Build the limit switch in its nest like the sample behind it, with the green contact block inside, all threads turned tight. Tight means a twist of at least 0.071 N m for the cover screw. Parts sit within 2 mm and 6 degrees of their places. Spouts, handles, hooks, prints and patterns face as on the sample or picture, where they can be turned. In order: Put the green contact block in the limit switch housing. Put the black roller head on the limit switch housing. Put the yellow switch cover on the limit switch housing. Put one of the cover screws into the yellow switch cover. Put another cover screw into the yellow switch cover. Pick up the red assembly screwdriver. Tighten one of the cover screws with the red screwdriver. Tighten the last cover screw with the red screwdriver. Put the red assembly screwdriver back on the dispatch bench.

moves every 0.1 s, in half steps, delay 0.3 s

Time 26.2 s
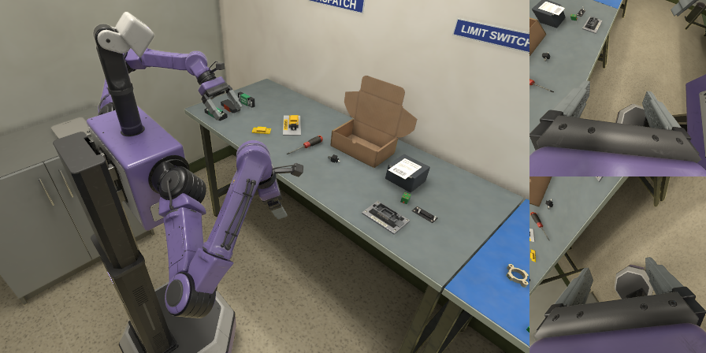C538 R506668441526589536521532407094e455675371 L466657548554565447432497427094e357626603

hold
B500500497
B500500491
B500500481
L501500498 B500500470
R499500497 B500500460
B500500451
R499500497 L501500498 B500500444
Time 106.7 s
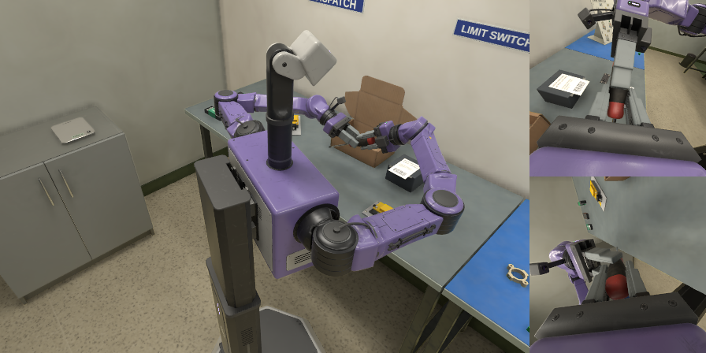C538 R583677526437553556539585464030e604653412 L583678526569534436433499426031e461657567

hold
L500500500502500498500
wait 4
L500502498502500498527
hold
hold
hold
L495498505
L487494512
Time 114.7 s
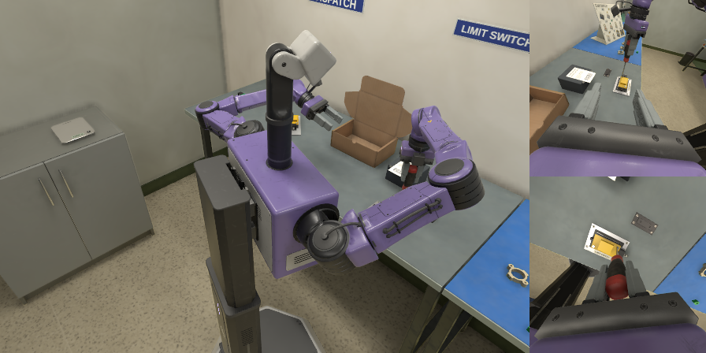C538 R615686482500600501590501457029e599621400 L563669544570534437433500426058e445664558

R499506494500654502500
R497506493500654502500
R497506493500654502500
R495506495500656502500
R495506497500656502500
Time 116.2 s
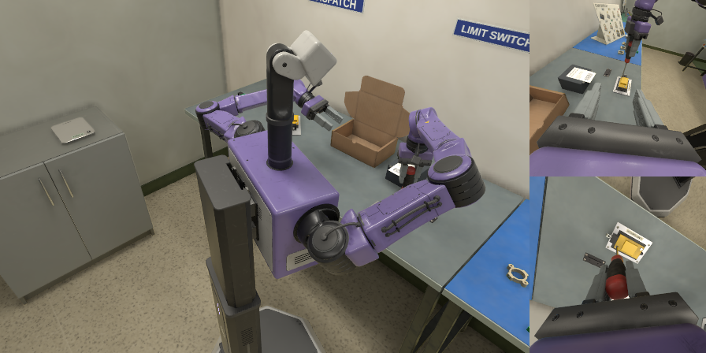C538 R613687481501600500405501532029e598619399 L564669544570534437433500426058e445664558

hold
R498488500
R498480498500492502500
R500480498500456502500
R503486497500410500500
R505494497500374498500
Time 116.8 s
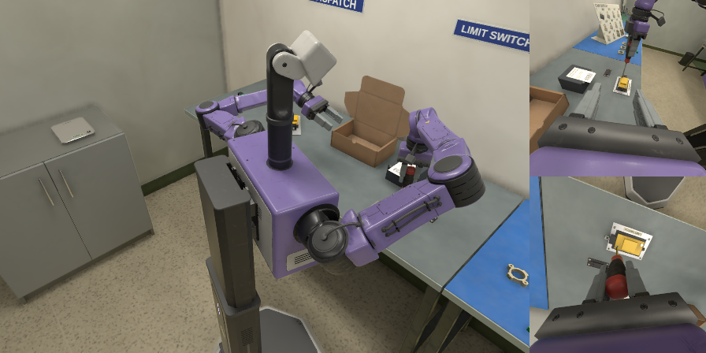C538 R613686481500600500407500537029e597619399 L564669544570534437433500426058e445664558

R505498497500358498500
R505500497500352500500
R504500499500350500500
R506500499500350500500
R506500501500350498500
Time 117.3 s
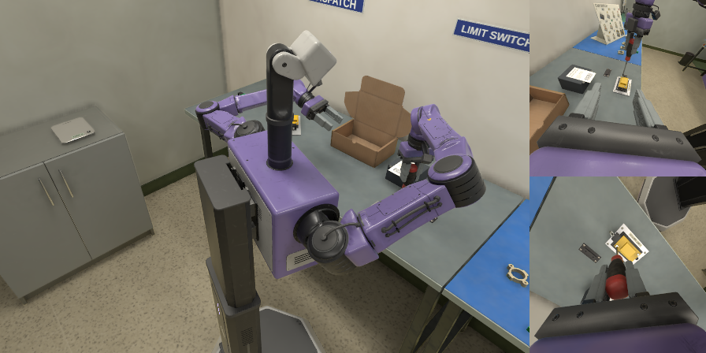C538 R614684481500600500402500482029e598619399 L564669544570534437433500426058e445664558

R506500501500350498500
R503498503500350498500
R503498503500350500500
R503498505500350500500
R503500505500350500500
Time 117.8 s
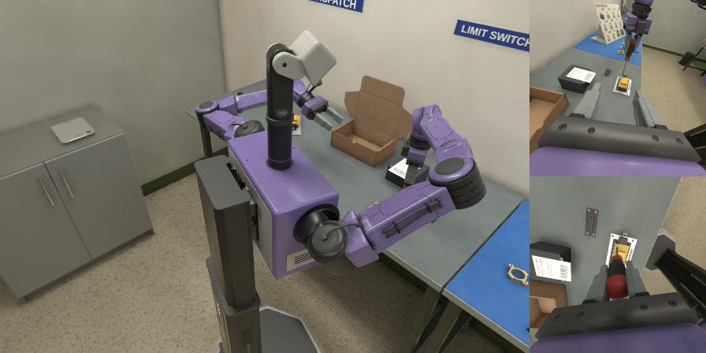C538 R615684481500600500474500404029e598620399 L564669544570534437433500426058e445664558

R501500504500350500500
R499500504500350500500
R497500505500348498500
R497500505500348498500
R497500505500348500500
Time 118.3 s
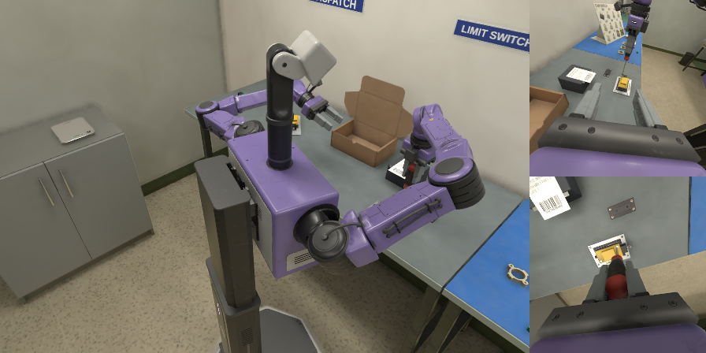C538 R615684482500600500568500427029e599621400 L564669544570534437433500426058e445664558

R495500503500350500500
R496500501500350500500
R496500501500350500500
R494498499500350500500
R494498499500350500500
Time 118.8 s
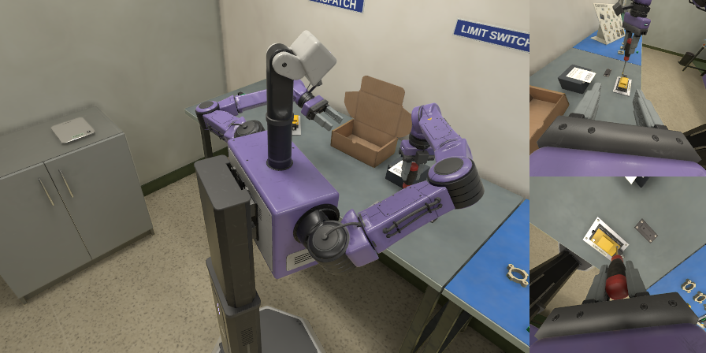C538 R615684483500600500598500521029e599621400 L564669544570534437433500426058e445664558

R494500499500358500500
R496510499500396500500
R498518500500446500500
R500518500500520500500
R504510501500582500500e499498504
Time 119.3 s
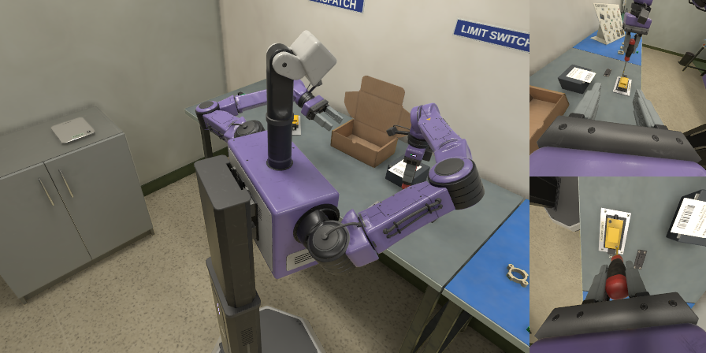C538 R614684483500600500543500590029e599621400 L564669544570534437433500426058e445664558

R504504501500624500500
R506506499500644500500
R506504499500650500500
R507504497500652500500
R505504497500652500500
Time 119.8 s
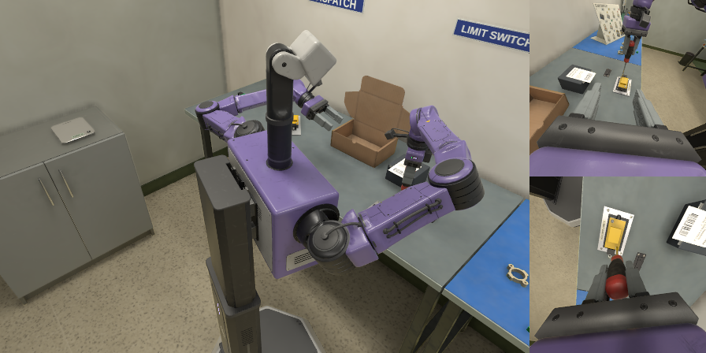C538 R614686483500600500551500586029e599622401 L563669544570534437433500426058e445664558

R505504495500652500500
R503504495500652502500
R503504495500652502500
R503504495500652502500
R502504492500652500500
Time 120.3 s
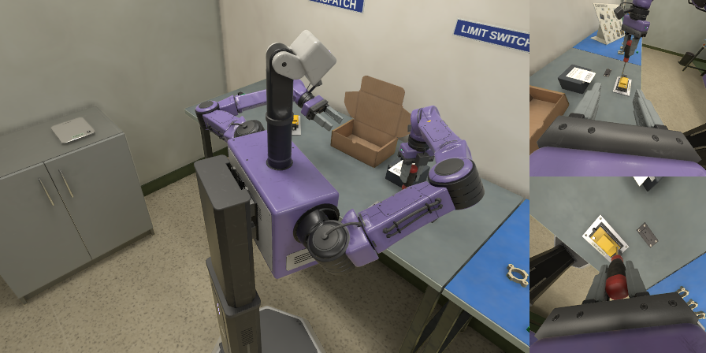C538 R615686482500600501600500492029e599621400 L563669544570534437433500426058e445664558

R500504492498652500500
R500504492498654500500e497494497
R499504494500654502500e496494499
R497504495500654502500
R497504497500652502500
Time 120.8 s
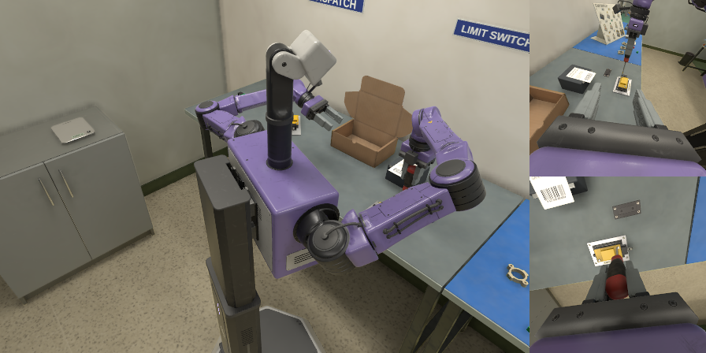C538 R615686481500600501545500411029e599621399 L563669544570534437433500426058e445664558

R495504497500652502500
R495504497500652502500
R495504497500652502500
R496502499500652500500
R496500501500650500500
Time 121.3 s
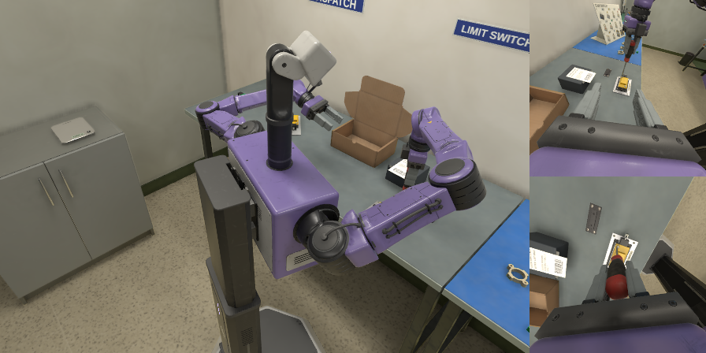C538 R614686481500600500447500415029e599620399 L564669544570534437433500426058e445664558

R495500503500650500500
R497500503500644502500
R498500502500606502500
R498500500500562502500
R498500500
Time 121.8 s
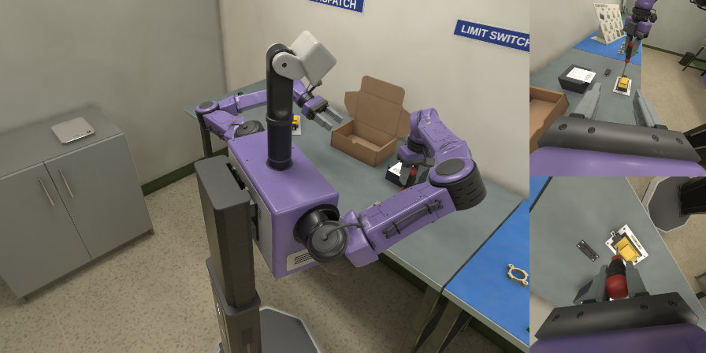C538 R614687481500600500400500502029e598620399 L564669544570534437433500426058e445664558

hold
hold
hold
R498498500500490500500
R498494500500480500500
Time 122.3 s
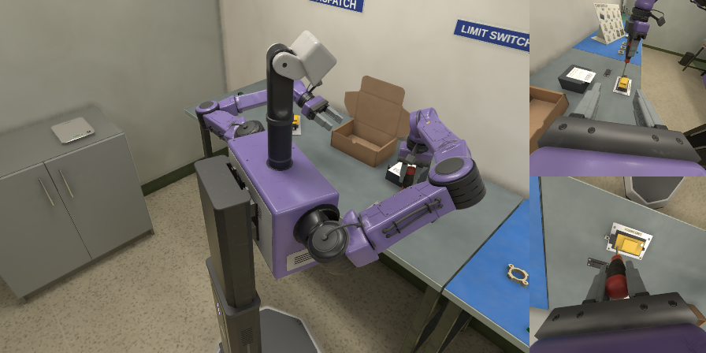C538 R613687481500600500407500538029e598620399 L564669544570534437433500426058e445664558

R498486500
R500478500500486502500
R500480500500486500500
R502488500500480500500
R500500500500478500500
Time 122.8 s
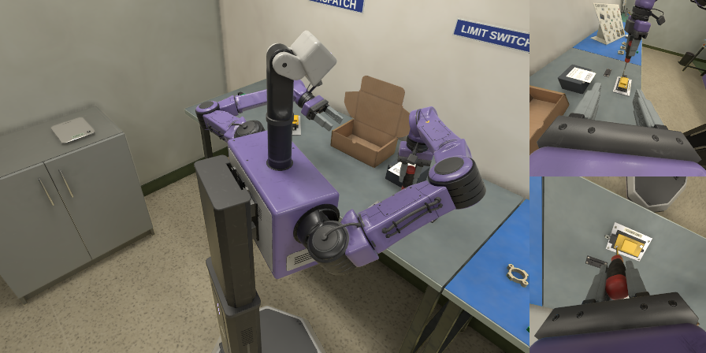C538 R613685481500600500405500530029e598619399 L564669544570534437433500426058e445664558

R502508498500472500500
R502510498500442500500
R503506497500406500500
R503502497500376500500
R503500497500362500500
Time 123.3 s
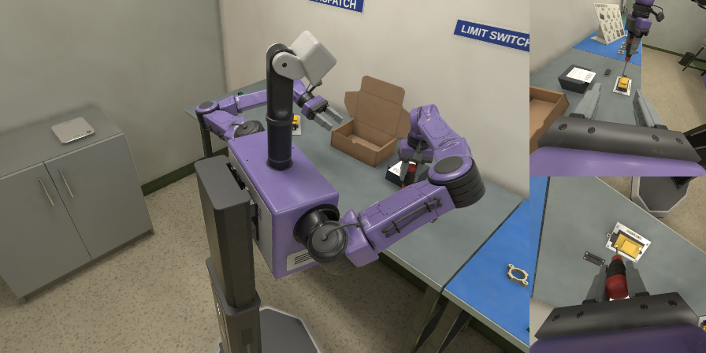C538 R614685481500600500401500512029e598619399 L564669544570534437433500426058e445664558

R502500498500356498500
R504500499500354498500
R504500501500354498500
R504500501498354500500
R504498501498354500500
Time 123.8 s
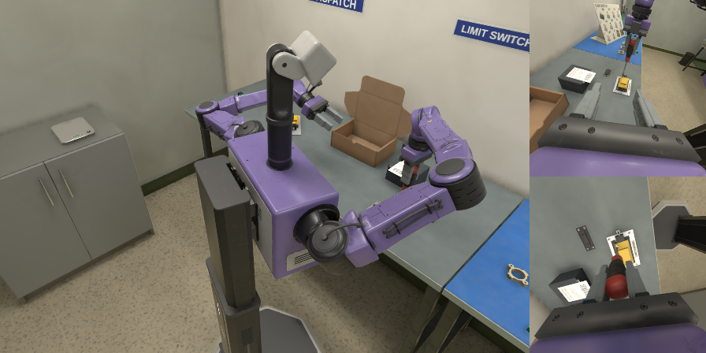C538 R614685481500600500429500430029e599620399 L564669544570534437433500426058e445664558

R504500501500354500500
R503500503500354500500
R502500502500354500500
R501498504500354500500
R501498504500352500500
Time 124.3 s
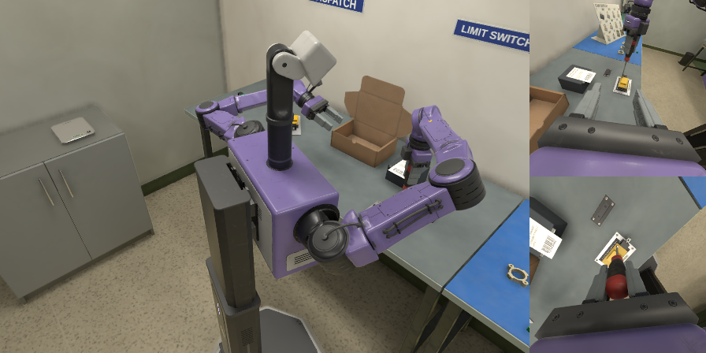C538 R615685481500600500510500401029e599621399 L564669544570534437433500426058e445664558

R501498504500352500500
R499500504500352500500
R497500503500354500500
R497500503500354500500
R498500502500354500500
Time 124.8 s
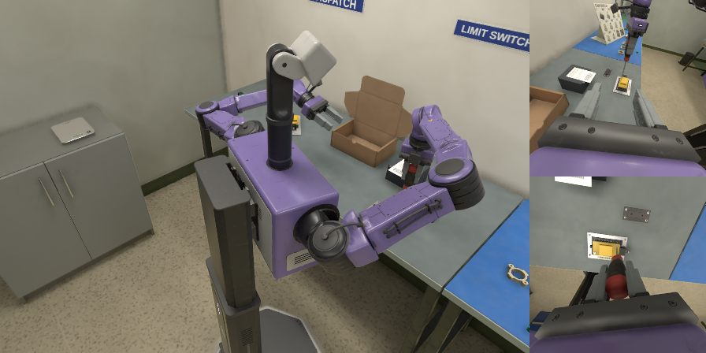C538 R615685482500600500589500455029e599621400 L564669544570534437433500426058e445664558

R496500501500354500500
R496500501500354500500
R496498501500354500500
R496498499500354500500
R494498499500354500500
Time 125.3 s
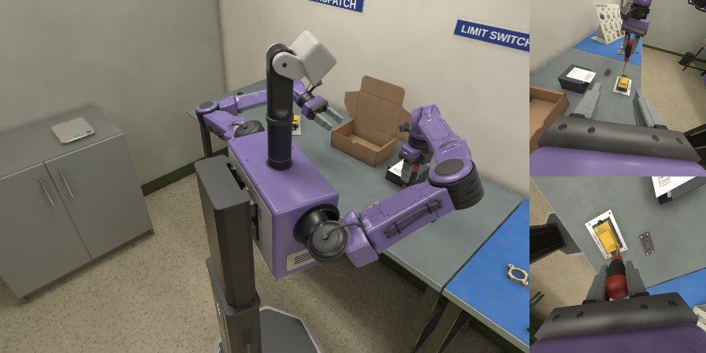C538 R615685482500600500586500551029e599622400 L564669544570534437433500426058e445664558

R495500497500354500500
R497500497500354500500
R499500496500354500500
R499500496500360500500
R498498498500398500500
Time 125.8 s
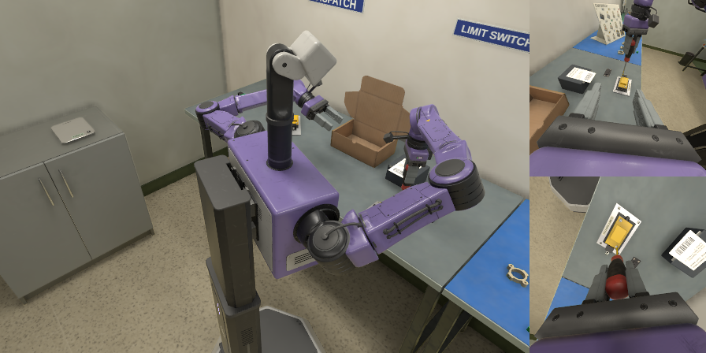C538 R614685482500600500494500600029e599622400 L564669544570534437433500426058e445664558

R498498498500440500500
hold
hold
R500500500
hold
